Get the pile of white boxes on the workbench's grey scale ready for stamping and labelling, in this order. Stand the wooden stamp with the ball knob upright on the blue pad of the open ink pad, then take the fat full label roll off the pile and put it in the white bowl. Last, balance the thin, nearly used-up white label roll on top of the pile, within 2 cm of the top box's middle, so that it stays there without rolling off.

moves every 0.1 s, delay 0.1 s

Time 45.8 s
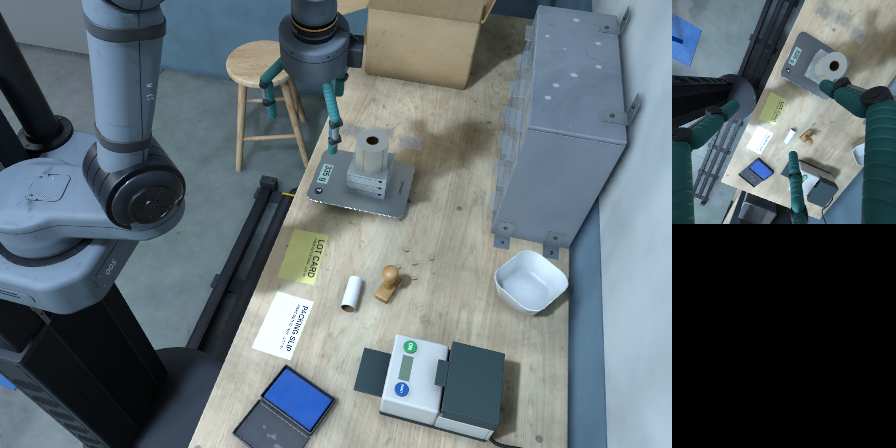C552 R492659429497599517558488581128e449566384

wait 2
R502502501
R504506502501502499500
R507510503502503498500
R510513503503504497500e507503496
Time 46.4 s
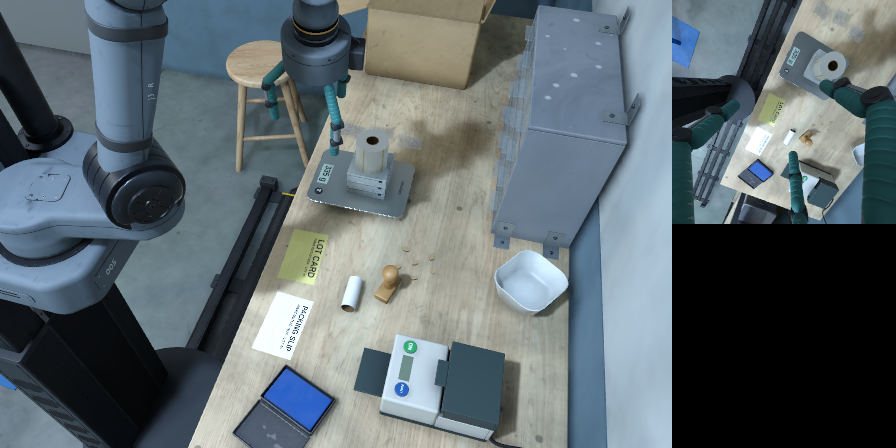C552 R494662429498598518559487579128e450566384

R513516504504505497500e509504495
R515519504505507497500e509505496
R516521504505509496500e509506496
R517523504506510495500e509506496
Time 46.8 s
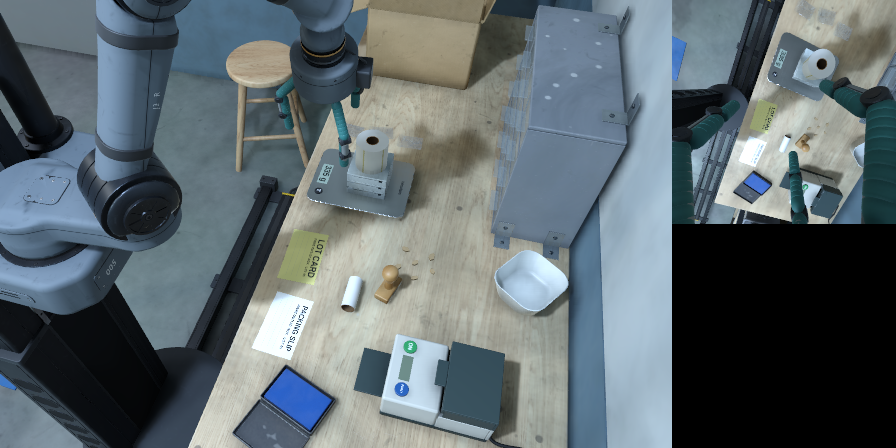C552 R500670431505597523566479572128e455569383

R519525502506511494500e509507496
R520527498506513493500e509509495
R520528495507515492500e508510496
R520527491507516492500e507512495
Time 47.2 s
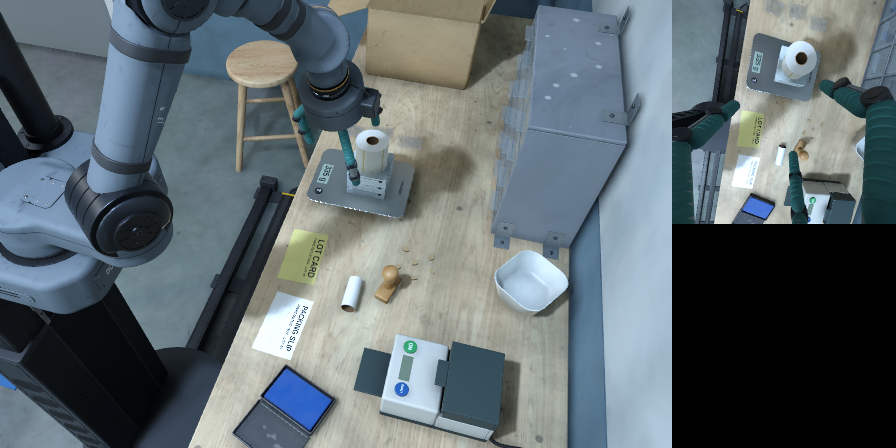C552 R508682430519594529576467556128e459573382

R519527487506516491500e506514496
R518526482505517491500
R517524477505517490500
R515522472504517489500
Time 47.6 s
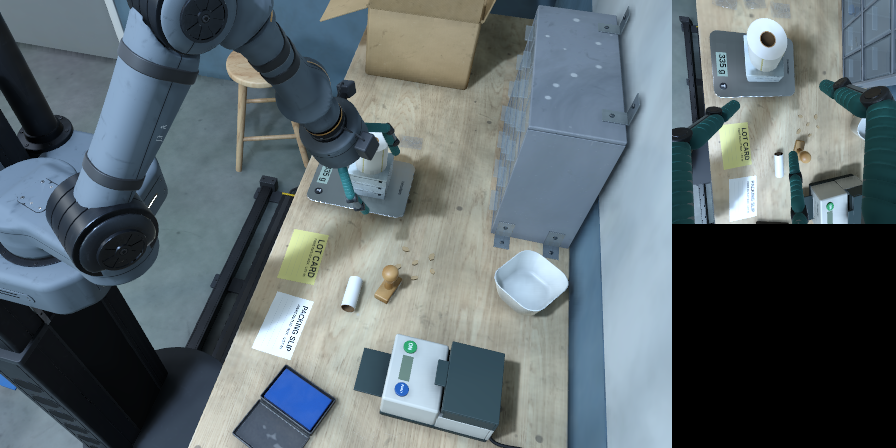C552 R516693423538588529582453534128e462579380

R512519468503516489500
R510516466502514488500
R507513466501513488500
R504510466500512488500
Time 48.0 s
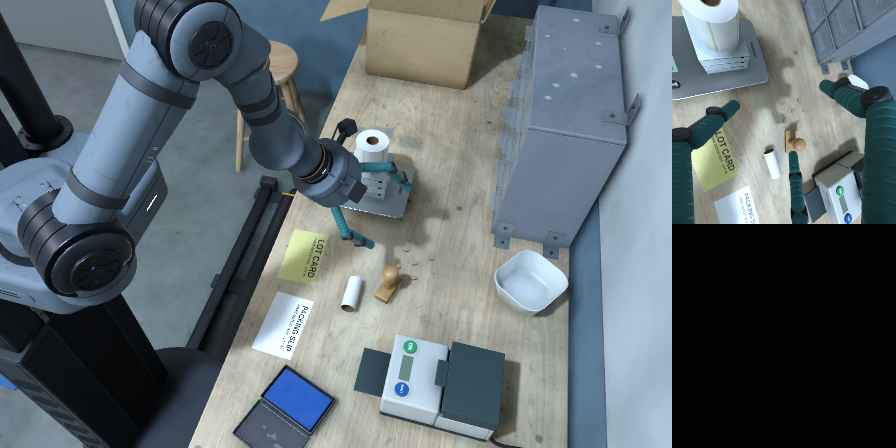C552 R520700409558579521578439514128e462586380

R502507467499510489500e494518502
R500505470498508490500
R498502474498506491500
R497501477498505491500
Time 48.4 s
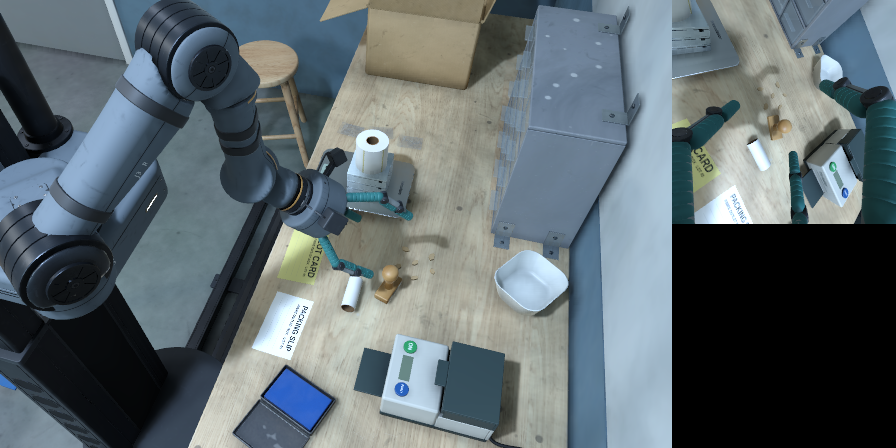C552 R520702396572569512569428507128e460593380

R497500481499504493500
R497500486499503494500
R498500490499502496500
R499500494499501498500
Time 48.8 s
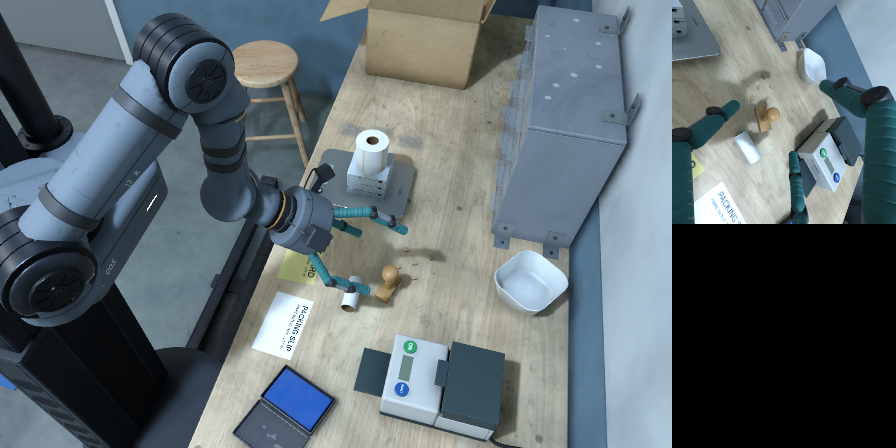C552 R519702389578562507562422505128e458597381

hold
hold
hold
R502506501500500500460
R506514502500500500460
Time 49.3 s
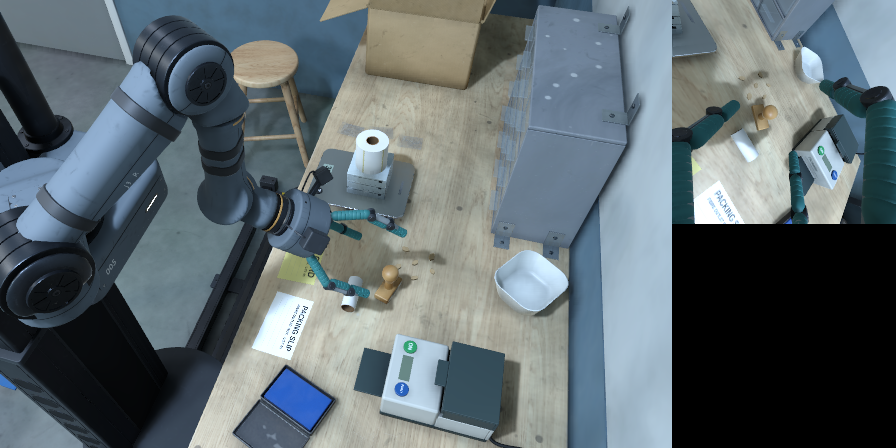C552 R519702389578562507562421505128e458598381

R511524503500500500460
R514530503499500500460
R514528502499500499460
R512524502500500500460
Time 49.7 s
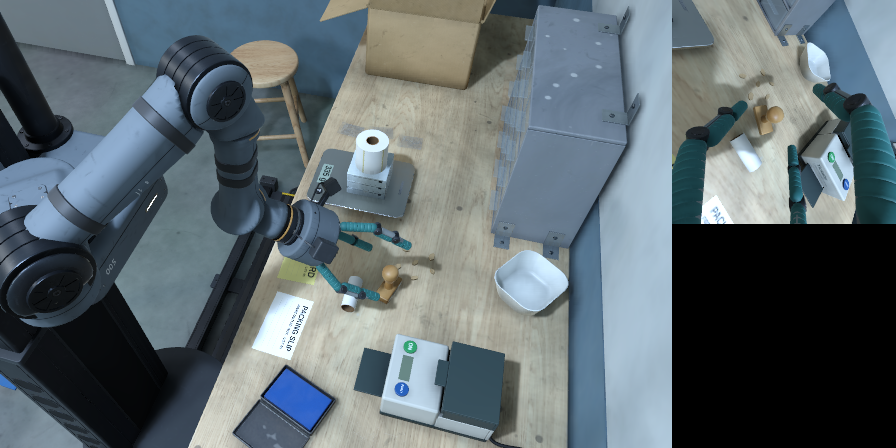C552 R524713390578562506561421506101e465610384

R509518502501500500460
R506513501500500500460
R503507500500500500460
R501501500500500500460
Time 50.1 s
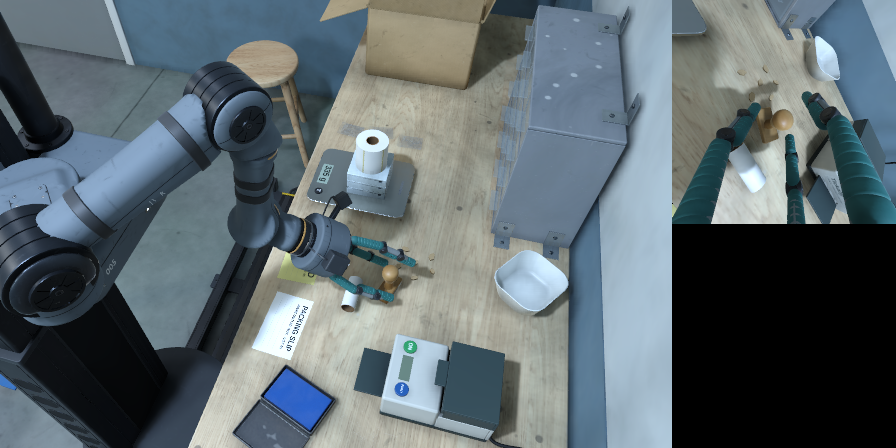C552 R527720390579561506561421505065e468616384

R500500500500500500460
R500500500500500500460
R500500500500500500460
R500500500500500500467
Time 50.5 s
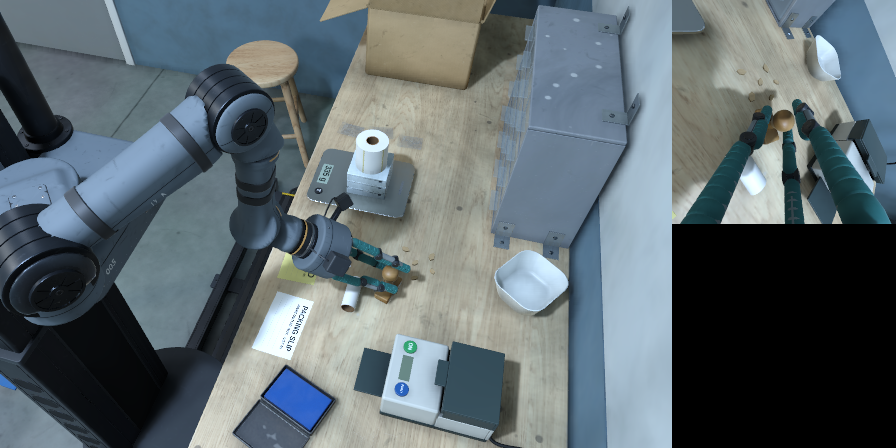C552 R527721390579561506561421505030e468616384

hold
hold
hold
hold
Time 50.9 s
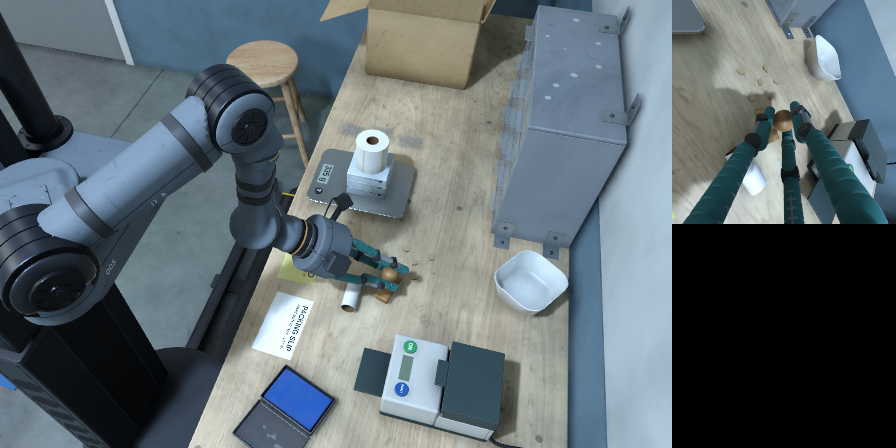C552 R527721390579561506561421505029e468616384

R500495500
R499489500
R498483498
R498480496
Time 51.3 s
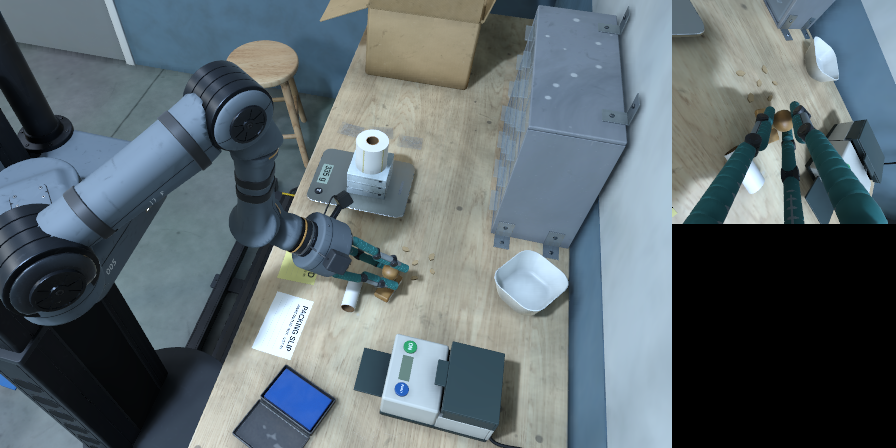C552 R527717390579561506561421505028e466612383

R498482496
R498487497
hold
R500498500500500500500
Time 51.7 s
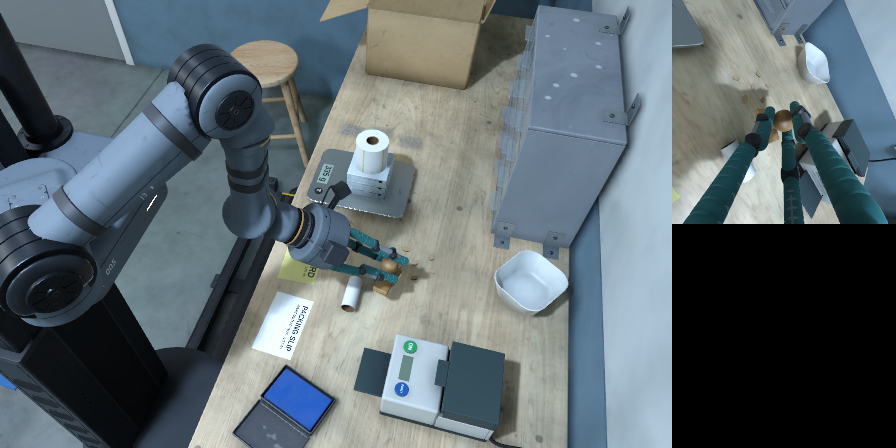C552 R526711389579561506561421505028e465606381

hold
R500500500
R499500499
R497499496500502500500
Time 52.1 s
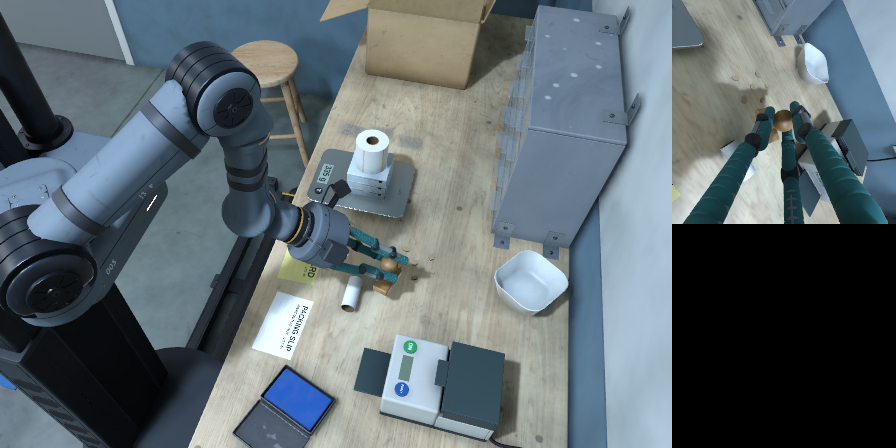C552 R526711389579561506561421505028e465606381

R495498492500506500500
R490497487500510500500
R486496483500514500500
R484495479500517500500
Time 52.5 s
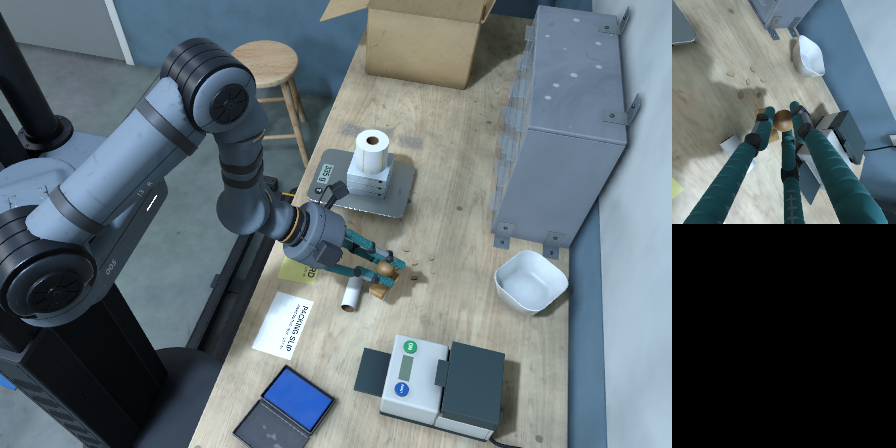C552 R523709384579562498562421498028e461605384

R483495477500518500500
R482495477500518500500
R482495476499518500500
R482496476499518500500
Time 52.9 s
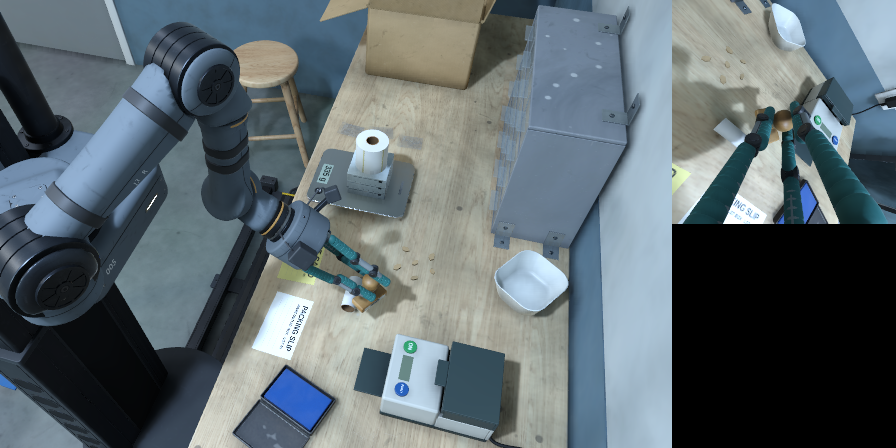C552 R515707374576562478559421482028e457602389

R482498477500518500500
R482499477500518500500
R481499477499518500500
R481500477499518500500
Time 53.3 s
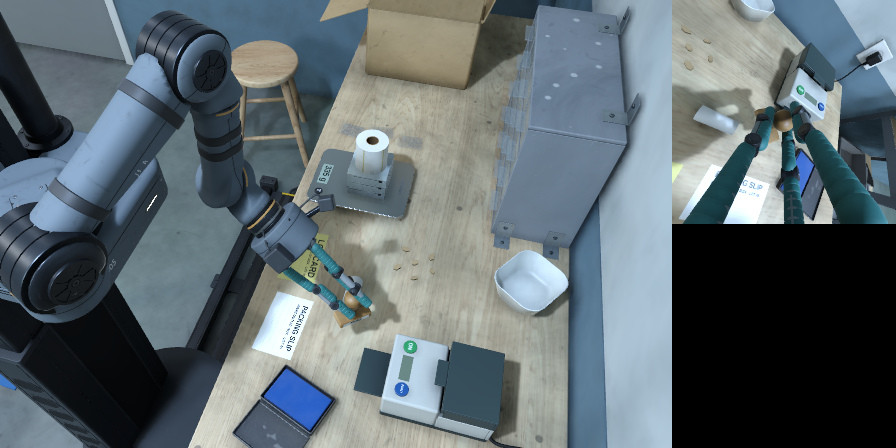C552 R507706364567561459552421468028e455601392

R481501477500518500500
R481502476500519500500
R481502476500519500500
R482503477500518501500
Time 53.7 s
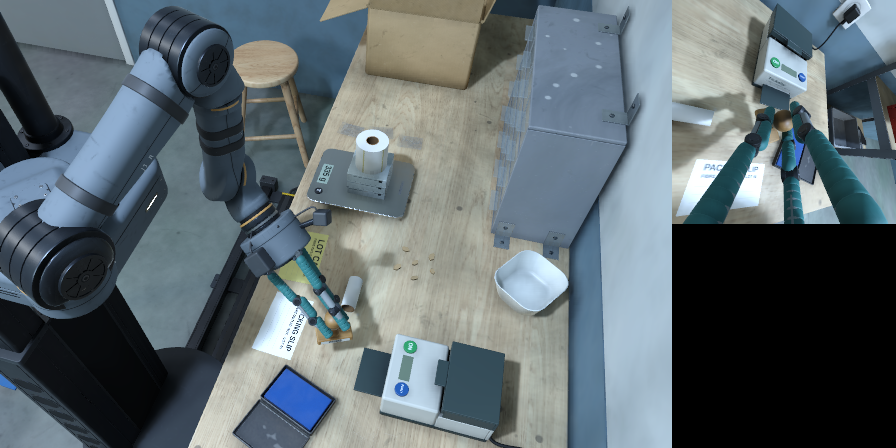C552 R499706354554561442541421455028e457602394

R482503477500518501500
R481504477500518500500
R481504478500518500500
R482504479500516500500
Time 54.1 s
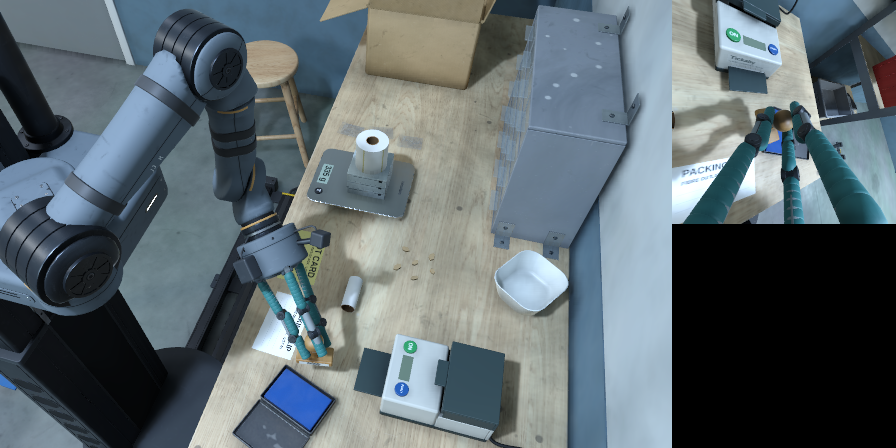C552 R490708344536562430528421445028e462603393

R484504481500515500500
R487503485499512500500
R492502491500508500500
R496501496500504500500
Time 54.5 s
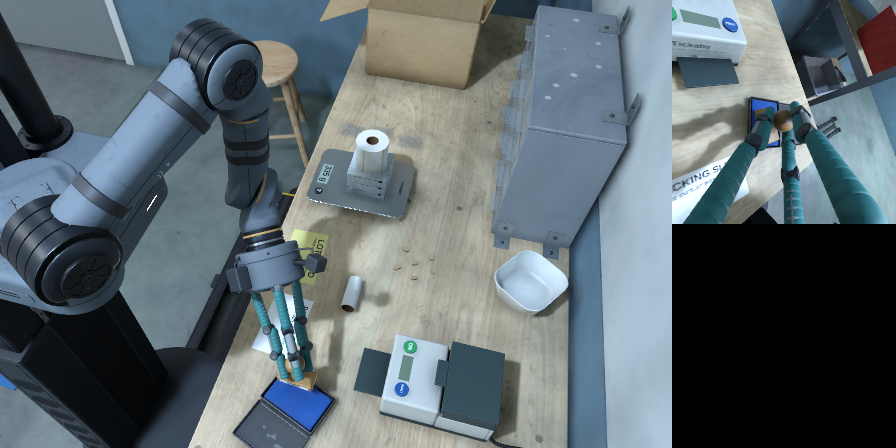C552 R484709337522561424516421441028e466605391

hold
hold
hold
R502504496
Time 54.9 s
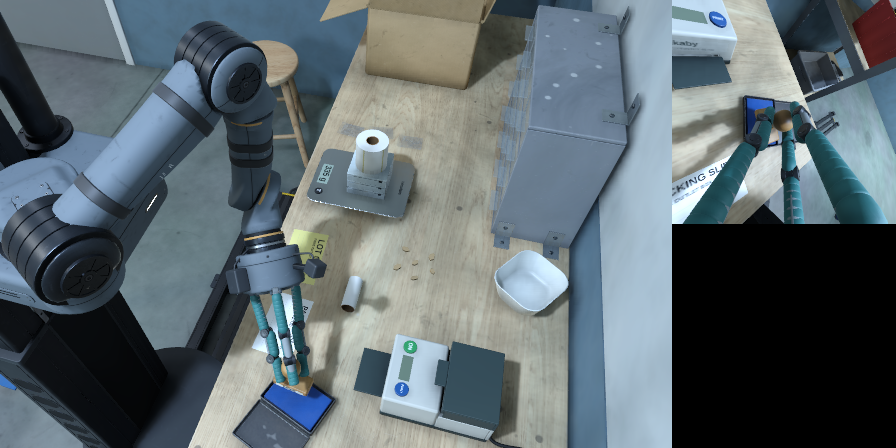C552 R483709337520561424515421441028e466605390

R503510492
R503514490
R503514491
R502512495501499500500
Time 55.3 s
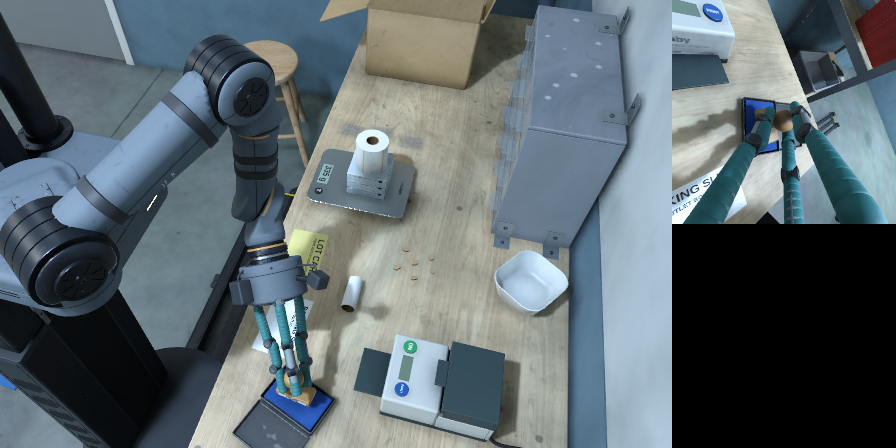C552 R484714333520561423515421441028e469610388

R501510498
hold
R500502500
R500502500
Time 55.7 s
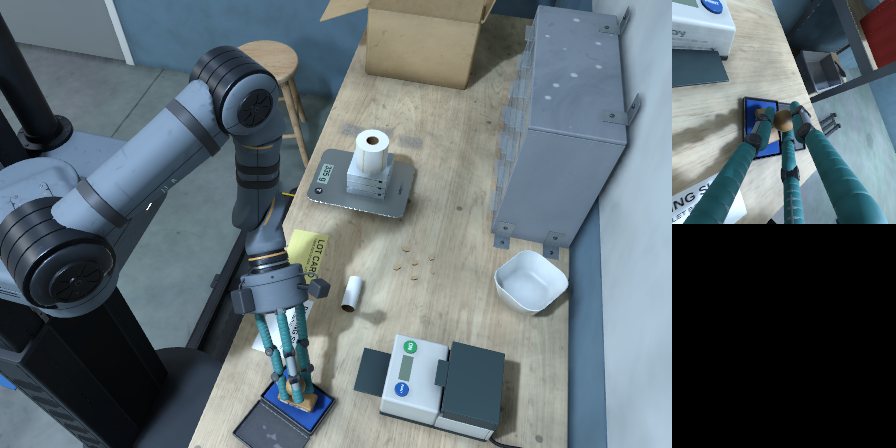C552 R485717332521561424516421441028e469612388

hold
R500502500500500500532
hold
hold
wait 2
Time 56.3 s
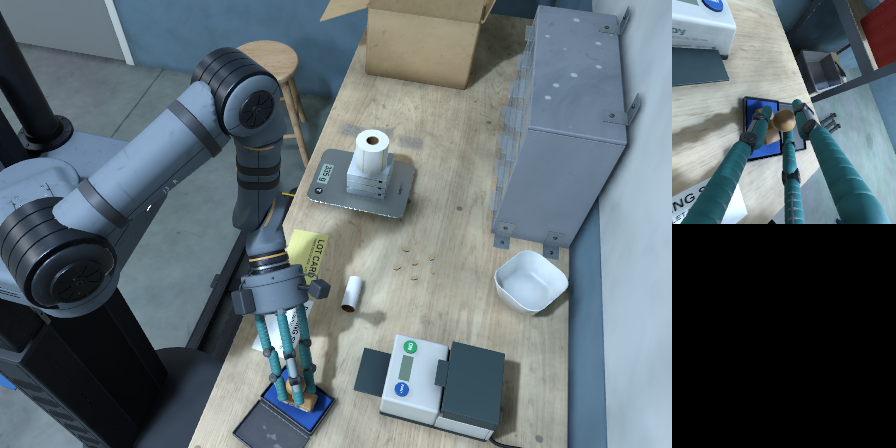C552 R485717332520561424516421441046e469613388

hold
hold
hold
hold
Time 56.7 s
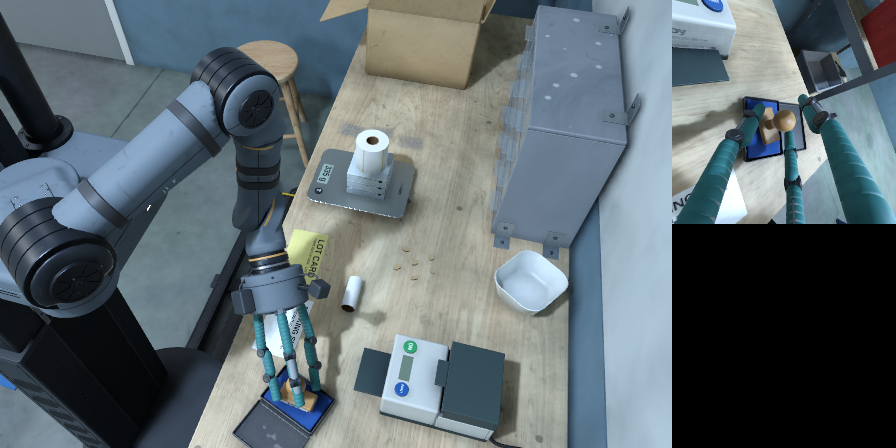C552 R485717332520561424516421441061e469613388

hold
R499493504
R498484509
R496474515
R496469521500499500540
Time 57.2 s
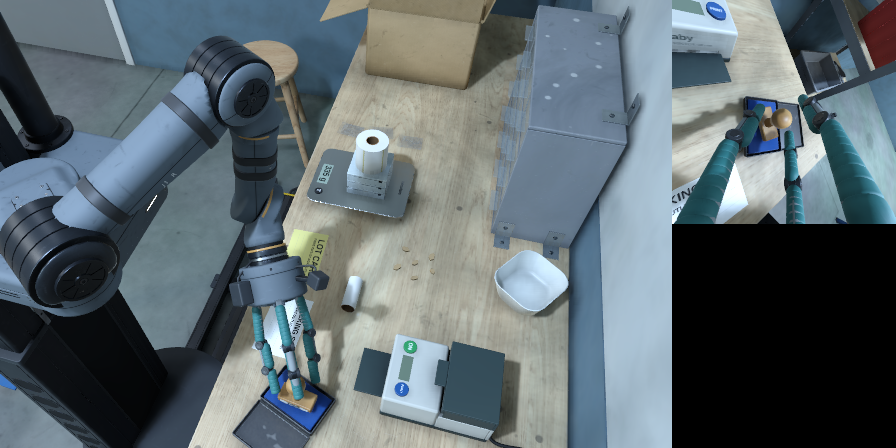C552 R484711336521562424516421440060e467606390

R500473530500494500540
R504481539499489500540
R508487547498485500540
R511490552498483500537e478495528
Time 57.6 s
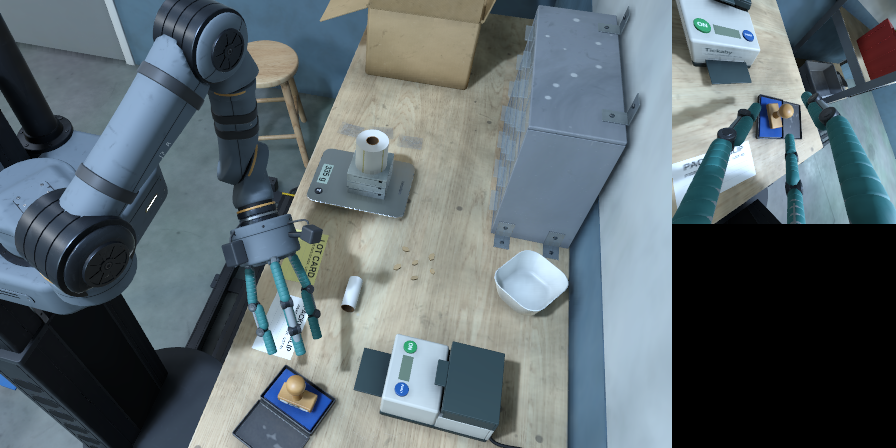C552 R486701352532561428524421444081e458597400

R511492554499482500500e477496523
R511492553499482500500
R511491553499482500500
R512492554500482499500
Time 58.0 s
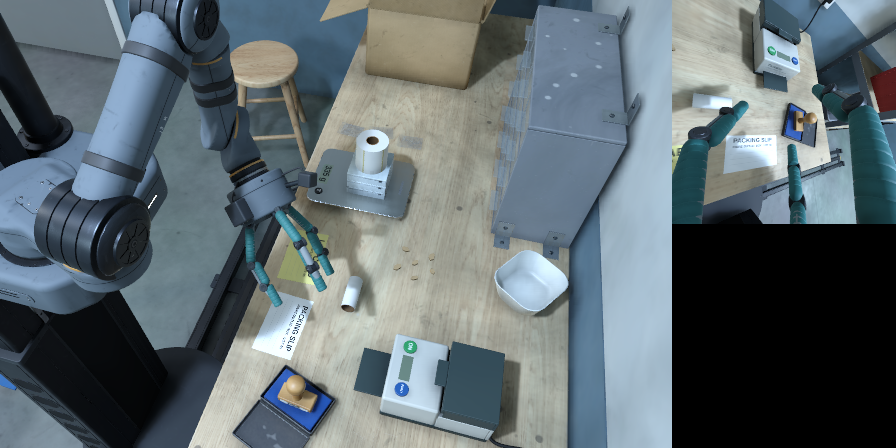C552 R491697375550560438539420454110e449595409

R512492555500481499500
R511491553500481499500
R510491553500482499500
R511491554500482499500e490498507
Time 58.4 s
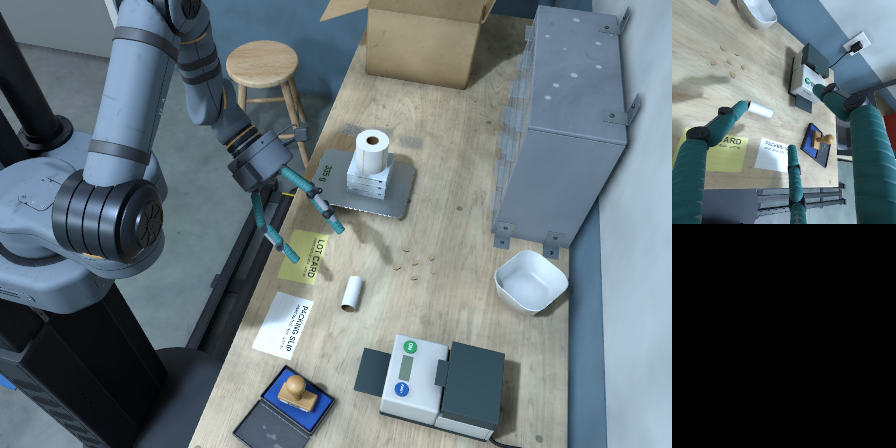C552 R496694399566559454549420466110e444593415

R511491554500481499500e491499504
R511491553500481499500e493500503
R510491554500481499500
R510491554500481499500
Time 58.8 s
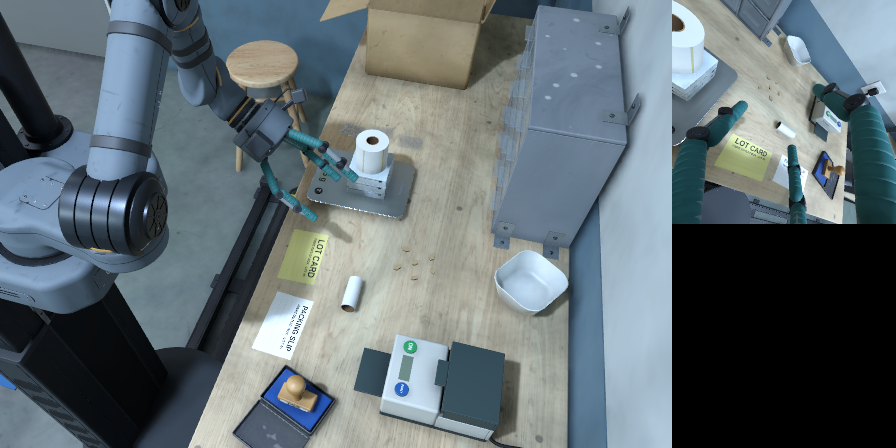C552 R501690422577558473555419482110e441593418

R511492554500481499500
R511491554501481499500
R510491552501482499500
R508492548501483500500
